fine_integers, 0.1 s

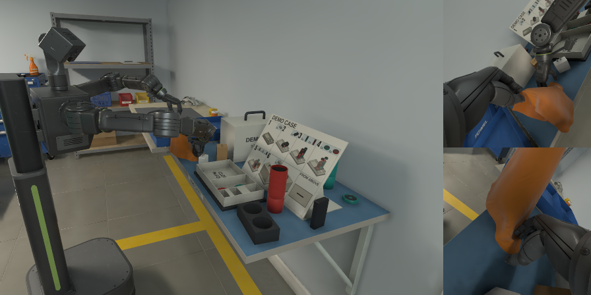R 575 -221 818, 0 0 -100, 32 95 0, 44, tips 12 11 105, 18 67 105, 3 67 105, -11 68 102, -23 70 92. L 534 -93 1008, 13 -11 -99, -73 66 -17, 0, tips 13 -35 105, 17 -47 105, 4 -45 107, -10 -40 103, -23 -41 92. Base. Camera -160 -1262 1357, 61 71 -36, 77 -64 3
57488,-22106,81757,5097,30967,-66,4364,1216,1109,10474,1762,6721,10505,320,6746,10511,-1081,6794,10211,-2306,6972,9186,53443,-9269,100758,-12501,27898,-2383,0,1281,-3533,10511,1726,-4697,10469,381,-4461,10666,-1049,-3971,10257,-2321,-4123,9175,0,0,0

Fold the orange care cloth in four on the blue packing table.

57471,-22044,81247,5082,30954,-40,4326,1150,1093,10418,1759,6727,10503,298,6762,10564,-1078,6799,10207,-2328,7010,9220,53436,-9241,100778,-12494,27897,-2389,0,1477,-5894,9449,1677,-3747,10090,389,-3585,10243,-1050,-3983,10252,-2293,-4141,9176,13,-7,-1
